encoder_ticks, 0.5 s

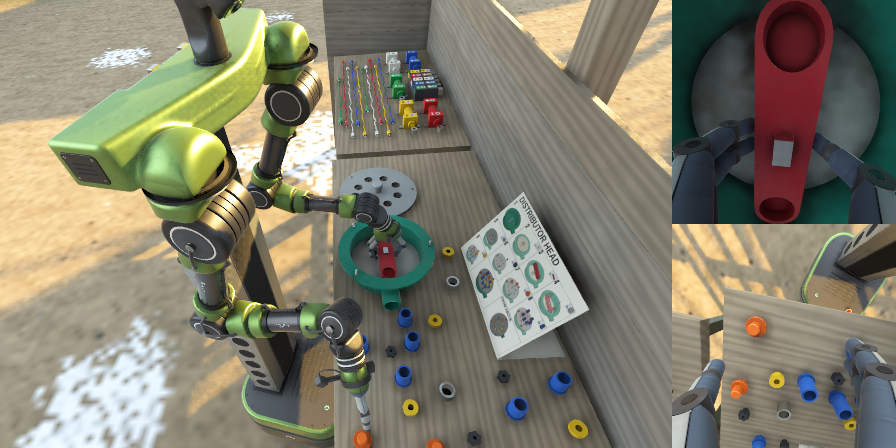R joints 2 -23 138 -33 -90 -130, 333 -288 984, 1 -1 -100, -52 85 -1, 126, tips 0 -75 146, 12 74 147, -12 74 147. L joints -2 -32 125 -12 -56 -159, 325 230 876, -2 -2 -100, 96 27 -2, 54, tips 0 35 144, 12 -36 146, -12 -36 146. Torso joints 716. Base. Camera 427 -587 1888, -22 66 -72, 97 25 -7
2066,1785,3616,1673,1027,567,126,0,-75,146,12,74,147,-12,74,147,2030,1689,3469,1912,1408,234,54,0,35,144,12,-36,146,-12,-36,146,716,0,0,2048

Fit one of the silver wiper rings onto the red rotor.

2066,1786,3615,1674,1027,566,126,0,-75,146,12,74,147,-12,74,147,1967,1827,3493,1818,1210,360,82,0,50,145,12,-49,146,-12,-49,146,716,0,0,2048
